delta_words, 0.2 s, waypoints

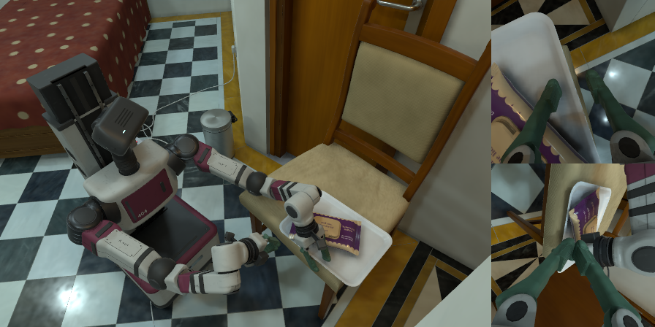R 34 873 477, 60 64 49, 50 -77 40, 0. L 180 969 465, 33 84 -42, -79 0 -61, 38. Camera 1454, -4 73 68, 100 6 0

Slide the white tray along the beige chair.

R right 1 L right 2 up 19 away 1 open 1
